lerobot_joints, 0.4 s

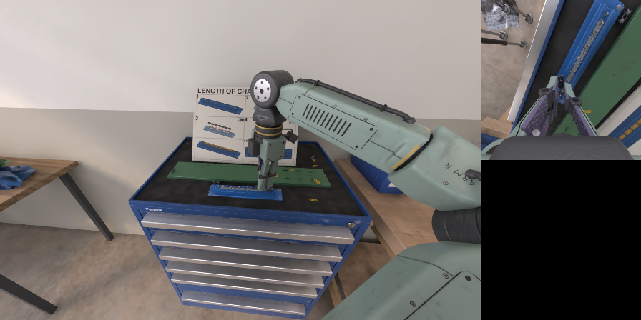R joints 73 117 -63 109 125 -104 -64, 604 -59 63, 0 0 -100, 93 37 -1, 9. Torso joints 571. Base. Head 1 32. Camera 245 2 361, 84 2 -54, 2 -100 0
{"j1.pos": 72.6, "j2.pos": 116.5, "j3.pos": -63.1, "j4.pos": 109.1, "j5.pos": 124.8, "j6.pos": -104.1, "j7.pos": -64.4, "grip.pos": 8, "t1.pos": 570.5, "forward.pos": 0.0, "left.pos": 0.0, "turn_left.pos": 0.0, "pan.pos": 1.1, "tilt.pos": 32.4}

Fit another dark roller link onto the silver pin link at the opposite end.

{"j1.pos": 58.8, "j2.pos": 116.9, "j3.pos": -65.1, "j4.pos": 107.6, "j5.pos": 124.0, "j6.pos": -102.8, "j7.pos": -33.4, "grip.pos": 0, "t1.pos": 570.1, "forward.pos": 0.0, "left.pos": 0.0, "turn_left.pos": 0.0, "pan.pos": 1.1, "tilt.pos": 32.3}
